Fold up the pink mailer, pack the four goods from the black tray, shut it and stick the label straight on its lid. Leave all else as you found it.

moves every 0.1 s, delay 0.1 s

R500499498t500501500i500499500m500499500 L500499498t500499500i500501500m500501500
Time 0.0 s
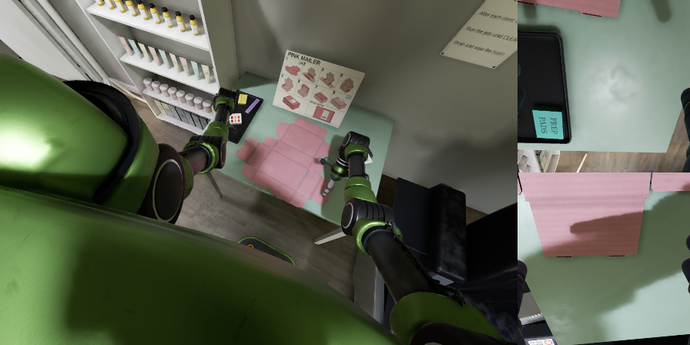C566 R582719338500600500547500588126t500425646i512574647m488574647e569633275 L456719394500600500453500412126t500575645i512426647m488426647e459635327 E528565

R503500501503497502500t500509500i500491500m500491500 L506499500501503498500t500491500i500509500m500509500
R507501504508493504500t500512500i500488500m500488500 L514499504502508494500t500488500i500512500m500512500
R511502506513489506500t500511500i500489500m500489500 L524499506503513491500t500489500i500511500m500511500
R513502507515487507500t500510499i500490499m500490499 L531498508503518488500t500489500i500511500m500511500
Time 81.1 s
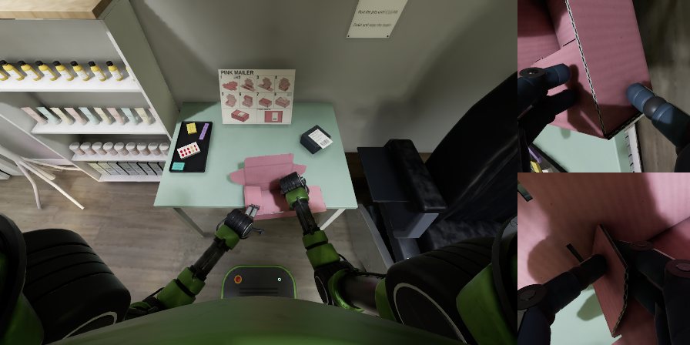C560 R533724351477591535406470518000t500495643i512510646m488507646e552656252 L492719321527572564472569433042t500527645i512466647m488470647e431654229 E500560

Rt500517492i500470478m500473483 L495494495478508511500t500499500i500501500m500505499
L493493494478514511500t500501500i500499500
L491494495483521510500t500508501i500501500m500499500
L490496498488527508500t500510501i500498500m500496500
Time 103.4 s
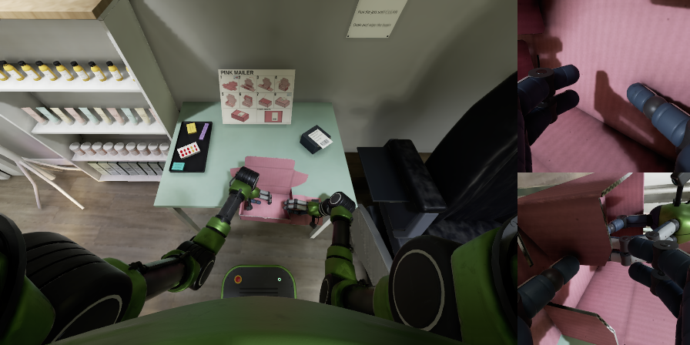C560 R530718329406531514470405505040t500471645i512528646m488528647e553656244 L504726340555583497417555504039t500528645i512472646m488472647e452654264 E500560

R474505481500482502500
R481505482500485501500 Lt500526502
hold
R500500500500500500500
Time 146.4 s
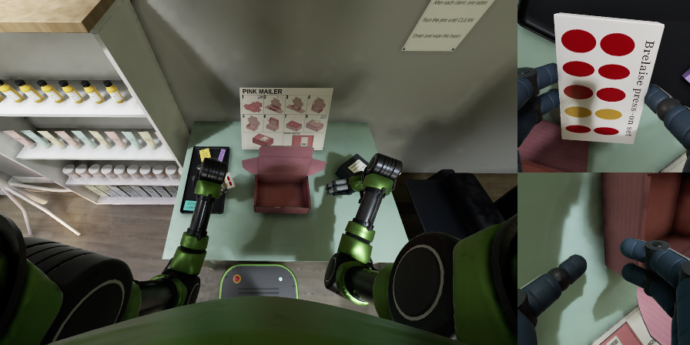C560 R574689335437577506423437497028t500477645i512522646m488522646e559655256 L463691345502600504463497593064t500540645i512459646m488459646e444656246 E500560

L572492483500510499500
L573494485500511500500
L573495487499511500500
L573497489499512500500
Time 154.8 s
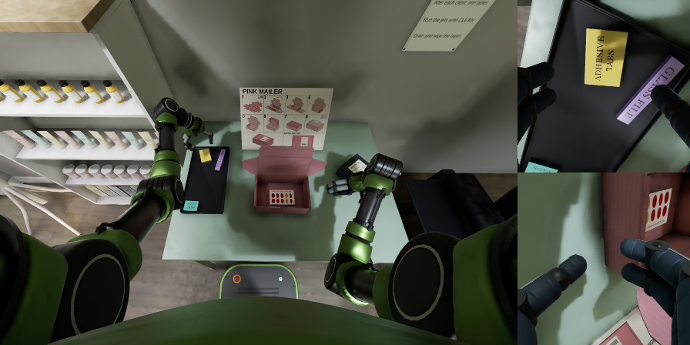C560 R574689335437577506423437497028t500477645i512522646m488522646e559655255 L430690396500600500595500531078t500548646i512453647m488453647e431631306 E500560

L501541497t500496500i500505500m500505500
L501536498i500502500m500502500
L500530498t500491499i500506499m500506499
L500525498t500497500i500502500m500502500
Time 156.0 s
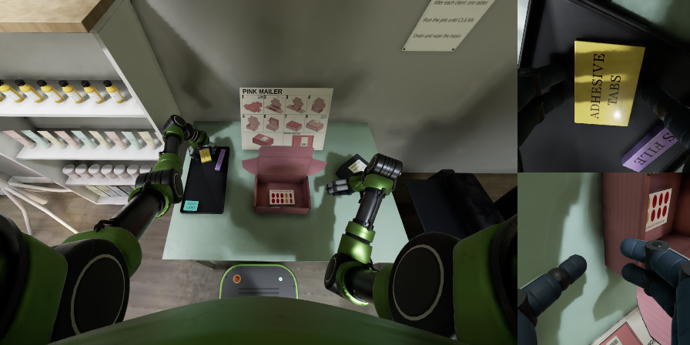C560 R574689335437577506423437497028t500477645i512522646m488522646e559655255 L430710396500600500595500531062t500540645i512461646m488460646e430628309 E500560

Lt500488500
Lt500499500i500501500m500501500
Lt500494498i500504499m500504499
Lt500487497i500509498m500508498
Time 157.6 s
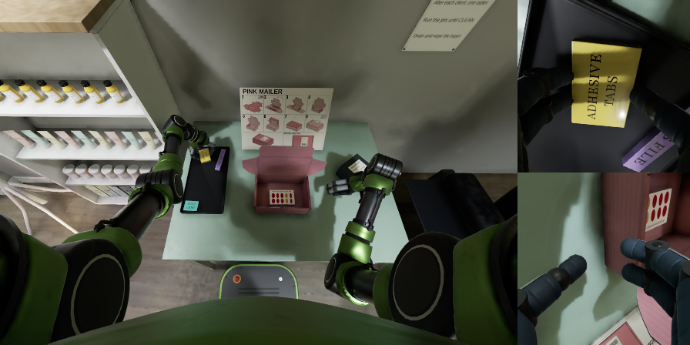C560 R574689335437577506423437497028t500477645i512522646m488522646e559655255 L430710395500600500595500530044t500529644i512469646m488468646e430629309 E500560

L500469499
L500470498
L500472499
L500480499
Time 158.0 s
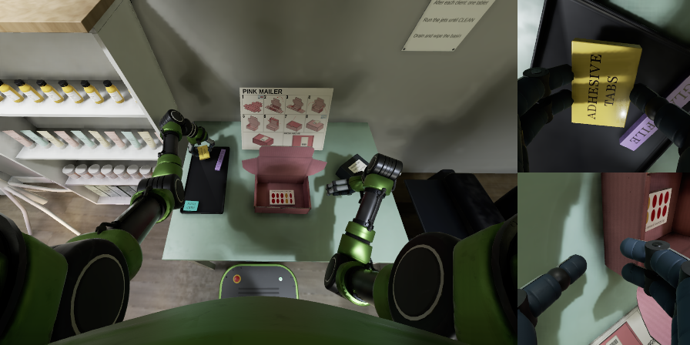C560 R574689335437577506423437497028t500477645i512522646m488522646e559655255 L430702395500600500595500531044t500529644i512469646m488468646e431631306 E500560

hold
hold
hold
hold
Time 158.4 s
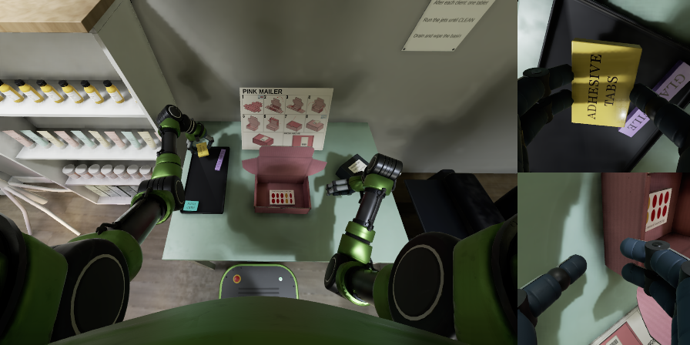C560 R574689335437577506423437497028t500477645i512522646m488522646e559655255 L430697395500600500595500531044t500529644i512469646m488468646e431632306 E500560

hold
hold
L509497487506510505500
L518493473513520511500
L527491459520532516500
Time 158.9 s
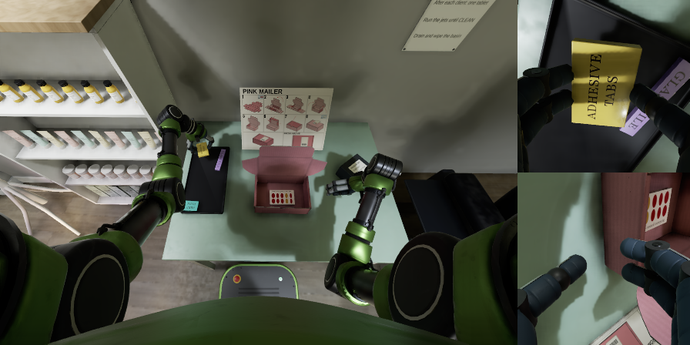C560 R574689334437577506423437497028t500477645i512522646m488522646e559655255 L432697393496600505597503523044t500529644i512469646m488468646e433636300 E500560

L532488452524539519500
L535488450525543521500
L535488450525546521500
L534489453524547521500
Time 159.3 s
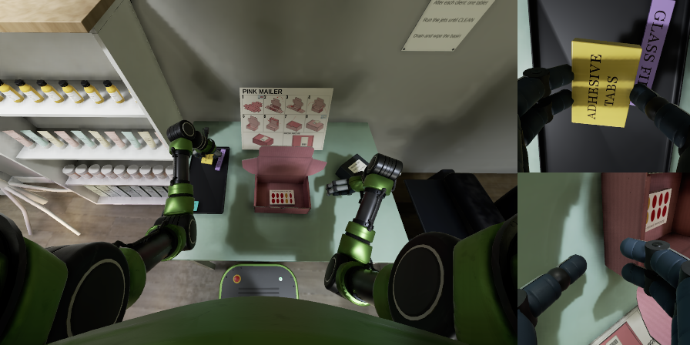C560 R574689335437577506423437497028t500477645i512522646m488522646e559655255 L442693379484592536596523482044t500529644i512469646m488468646e441650277 E500560

L534490456523548521500
L534491458522549520500
L533491461522549520500
L533491463521550520500
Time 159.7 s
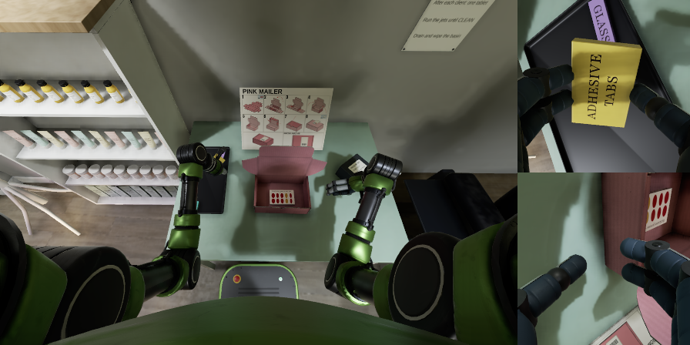C560 R574689335437577506423437497028t500477645i512522646m488522646e559655255 L453690367492576565568551447044t500529644i512469646m488468646e444655256 E500560

L533492465520550520500
L533492468519551520500
L533493470518551520500
L533493472517551520500
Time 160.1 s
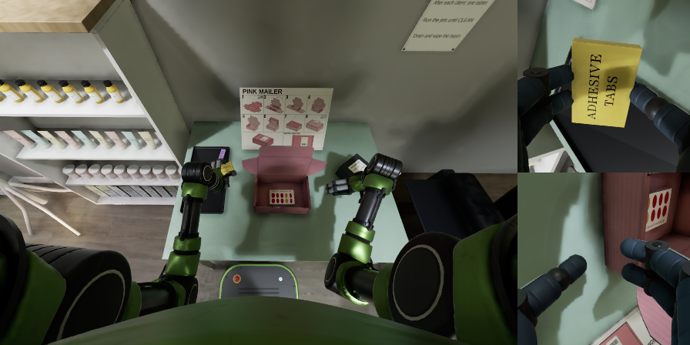C560 R574689335437577506423437497028t500477645i512522646m488522646e559655256 L464687358517561577520574436044t500529644i512469646m488468646e443656241 E500560

L534494473516551520500
L535494475515551520500
L536494477515552520500
L537495479514552521500
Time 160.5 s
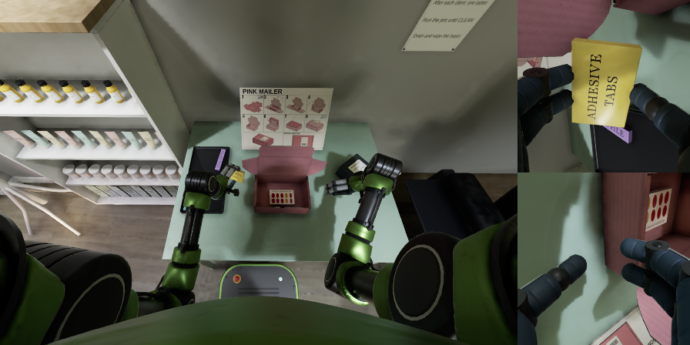C560 R574689335437577506423437497028t500477645i512522646m488522646e559655256 L474685351543556571476583450044t500529644i512469646m488468646e442656236 E500560

L537495480514552522500
L538495482514551522500
L539496483513551522500
L540497485512551523500
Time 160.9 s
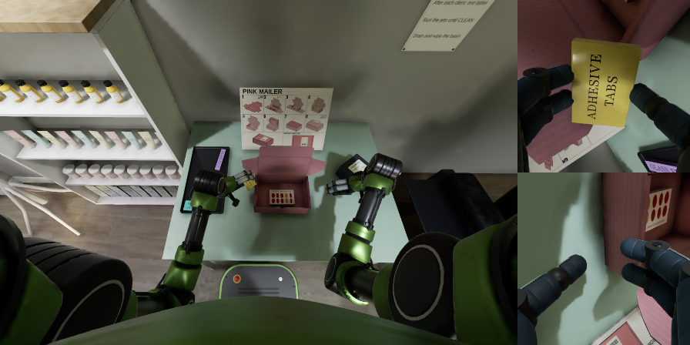C560 R574689335437577506423437497028t500477645i512522646m488522646e559655256 L489684344565561546435575493044t500529644i512469646m488468646e442656238 E500560

L540497486512551524500t500486497m500514497
L540498488512551525500
L540500489512550526500
L540501491512550526500
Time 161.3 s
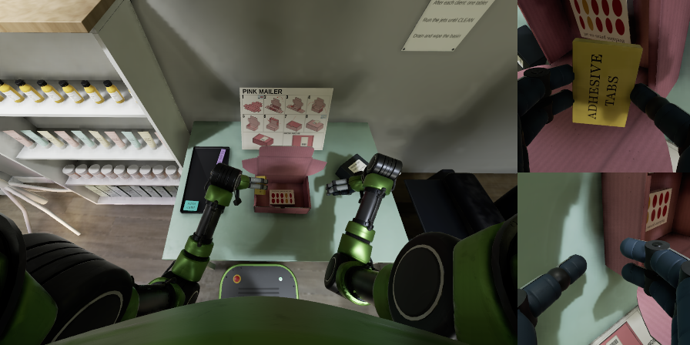C560 R574689335437577506423437497028t500477645i512522646m488522646e559655256 L502684339564575517427554542044t500530645i512469646m488469646e444656246 E500560

L540503493511549527500
L539505495511549528500
L537507497512548529500
L535510499512547530500
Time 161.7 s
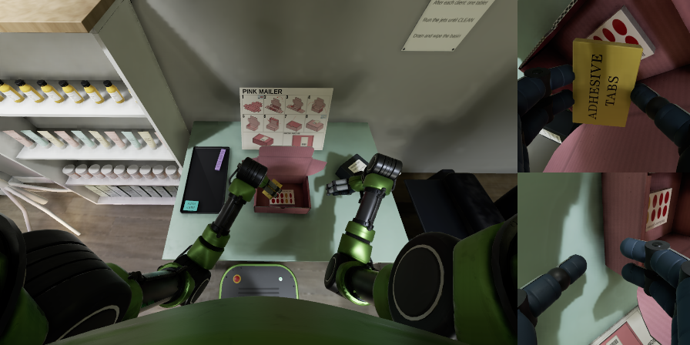C560 R574689335437577506423437497028t500477645i512522646m488522646e559655256 L514686337542591498449526582044t500530645i512469646m488469646e452655256 E500560

L532512501512546530500
L528515503512543529500
L522518505511538526500
L514525504508526518500
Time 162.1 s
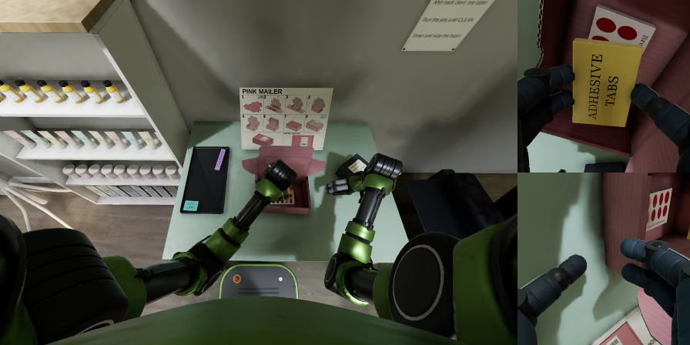C560 R574689335437577506423437497028t500477645i512522646m488522646e559655255 L521690338513599496484506598044t500530645i512469646m488469646e458653261 E500560

L506530502505515510500
L501535500502506504500
L499536499
L499532499
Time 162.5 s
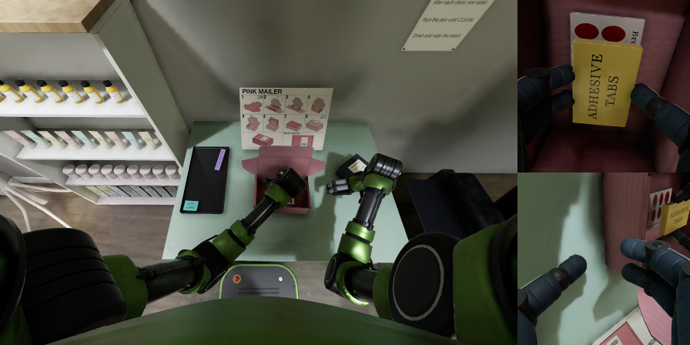C560 R574689335437577506423437497028t500477645i512522646m488522646e559655255 L524701339500600500501500600044t500530645i512469646m488469646e461653262 E500560

L500525499
L500515499
hold
hold
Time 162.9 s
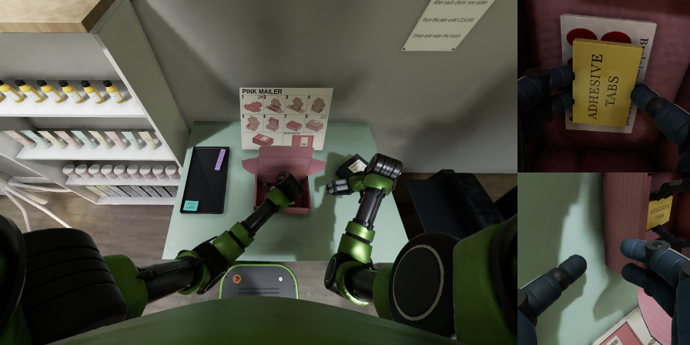C560 R574689335437577506423437497028t500477645i512522646m488522646e559655255 L524707339500600500501500600044t500530645i512469646m488469646e461653262 E500560

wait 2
Lt500492499i500507499m500507499
Lt500499500i500500501m500500501
Lt500501500i500498500m500498500
Lt500502500i500497500m500497500
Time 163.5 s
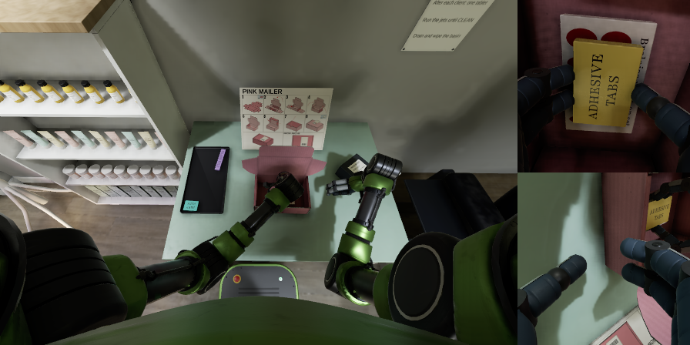C560 R574689335437577506423437497028t500477645i512522646m488522646e559655256 L524707339500600500501500600046t500532645i512469646m488469647e461653262 E500560

Lt500503500i500496500m500496500
Lt500505500i500494500m500494500
Lt500506500i500493500m500493500
Lt500504500i500493500m500493500
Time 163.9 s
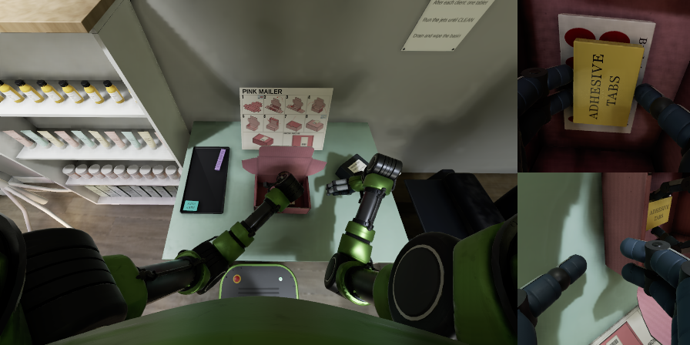C560 R574689335437577506423437497028t500477645i512522646m488522646e559655256 L524707339500600500501500600053t500536645i512466646m488466646e461653262 E500560

Li500494501m500494501
Li500494501m500497501
Lm500501500
Li500498501
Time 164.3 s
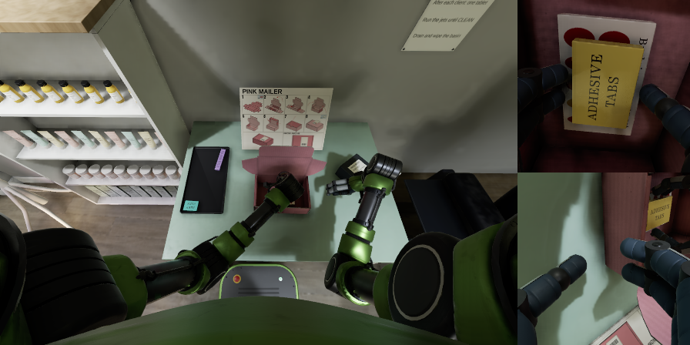C560 R574689335437577506423437497028t500477645i512522646m488522646e559655256 L524708339500600500501500600062t500539645i512460646m488460647e461653262 E500560

L499492499i500502500
L499479499t500495500i500504500m500503500
L499467499t500492499i500506499m500505500
L499460499t500501500i500502500m500501500
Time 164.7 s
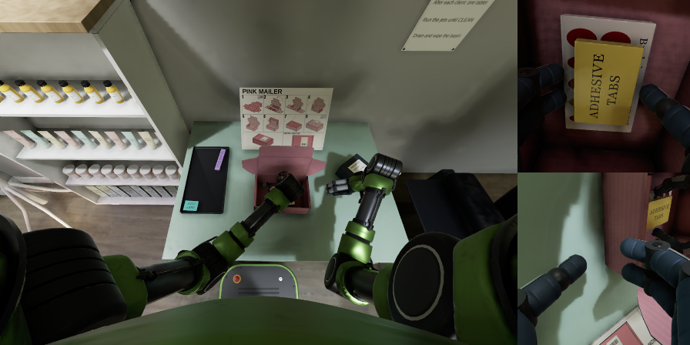C560 R574689335437577506423437497028t500477645i512522646m488522646e559655255 L524704339500600500501500600058t500537645i512461647m488462646e461653262 E500560

L498462499500499500500
L496469498500497500500t500505501
L489477498500493500500
L480484496499487501500
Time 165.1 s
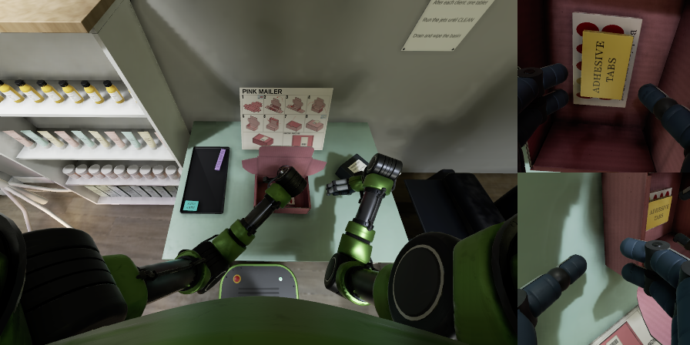C560 R574689335437577506423437497028t500477645i512522646m488522646e559655256 L523694339500600500500500600058t500538645i512463647m488463646e462652262 E500560

L467488494499482501500
L454491493499478501500
L443494492499475500500
L436496491499474500500
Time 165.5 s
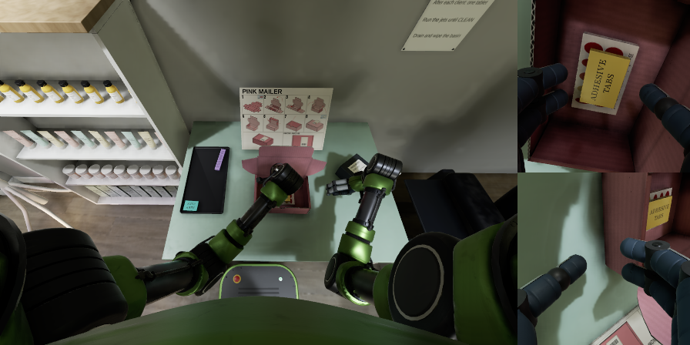C560 R574689335436577506423437497028t500477645i512522646m488522646e559655255 L513690337500600499480501598059t500539646i512463647m488463646e457654259 E500560

L432498490499473500500
L430499490500473501500
L429500491500473501500
L429501491500473501500
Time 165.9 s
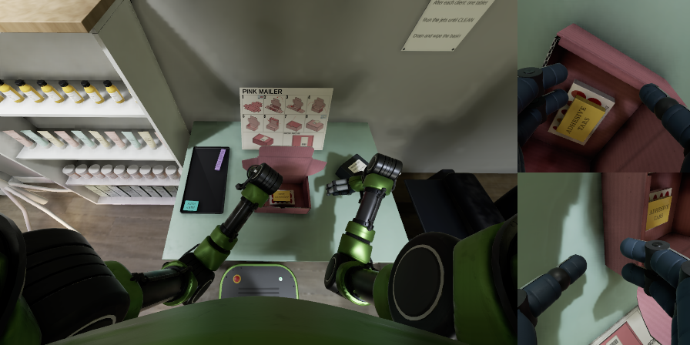C560 R574689335437577506423437497028t500477645i512522646m488522646e559655256 L492689335501600499452502588059t500539646i512463647m488463646e449656252 E500560

L428501491500473501500
L429501491500472500500
L428501491500471500500
L429500492500470501500
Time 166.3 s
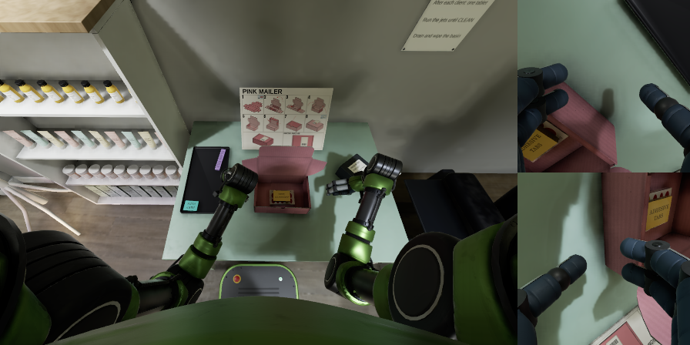C560 R574689335437577506423437497028t500477645i512522646m488522646e559655256 L472689332501600499431502573059t500539646i512463647m488463646e445656247 E500560

L428500492500469501500
L429500493500468501500
L430500493500468502500
L432500494500468502500
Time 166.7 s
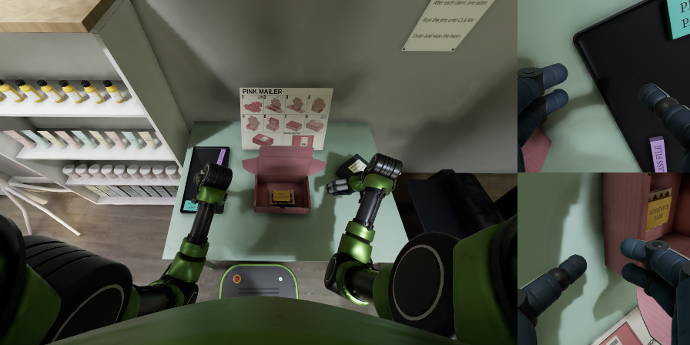C560 R574689335437577506423437497028t500477645i512522646m488522646e559655256 L447690330502600499409502542059t500539646i512463647m488463646e443656242 E500560

L438499495500471502500
L446499496500475502500
L460500497500482502500
L476500498
